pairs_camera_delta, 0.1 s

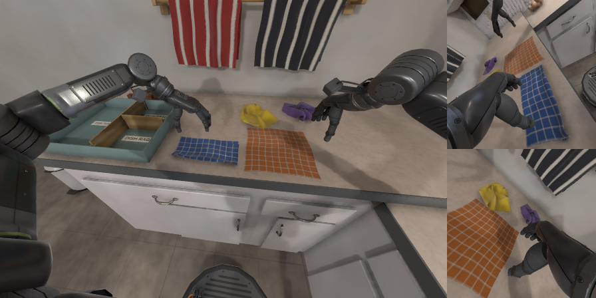R 318 -72 484, 1 68 73, 7 -73 68, 85, tips 15 -3 125, 22 96 126, 4 97 126, -13 97 122, -27 97 106. L -109 -73 535, 6 71 70, -100 7 2, 85, tips 15 3 124, 21 -97 125, 4 -97 125, -12 -98 122, -28 -98 106. Base. Head 8 42. Camera 425, -1 -72 -70

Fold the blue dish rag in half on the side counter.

R: position x=+0 y=+0 z=+0 thumb thumb_x=+0 thumb_y=+0 thumb_z=+0 index index_x=+0 index_y=+0 index_z=+0 middle middle_x=+0 middle_y=+0 middle_z=+0 ring ring_x=+0 ring_y=+0 ring_z=+0 little little_x=+0 little_y=+0 little_z=+0 | L: position x=+14 y=+15 z=+8 rotation rx=+0.0 ry=+2.9 rz=+3.5 thumb thumb_x=+0 thumb_y=+0 thumb_z=+0 middle middle_x=+0 middle_y=+0 middle_z=+0 ring ring_x=+0 ring_y=+0 ring_z=+0 little little_x=+0 little_y=+0 little_z=+0 | base forward=+0 left=+0 turn_left=+0.0
